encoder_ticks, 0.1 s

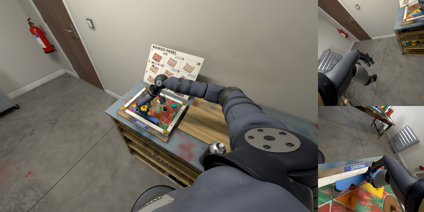R joints 54 49 -64 92 90 -59 -40, 533 -179 949, -1 0 -100, 31 95 0, 8, tips 15 35 124, 24 57 125, 6 59 126, -10 42 56, -22 42 51. L joints 72 108 -50 110 112 -74 -14, 377 483 1241, 0 0 -100, -94 34 0, 34, tips 15 -22 124, 24 -72 126, 6 -71 125, -10 -40 66, -22 -39 60. Torso joints 789. Base. Head -30 49. Camera 119 -38 1497, 57 -33 -75, -50 -87 0
2661,2605,1320,3100,3076,1380,1588,8,15,35,124,24,57,125,6,59,126,-10,42,56,-22,42,51,2866,3275,1483,3296,3327,1211,1893,34,15,-22,124,24,-72,126,6,-71,125,-10,-40,66,-22,-39,60,789,0,0,2048,1706,2605

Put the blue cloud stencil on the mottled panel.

2657,2607,1304,3094,3077,1404,1575,0,16,45,121,23,51,124,6,54,123,-11,42,56,-21,41,52,2866,3276,1480,3295,3328,1213,1891,34,15,-22,124,24,-72,126,6,-71,125,-10,-40,65,-21,-39,60,790,0,0,2048,1704,2605
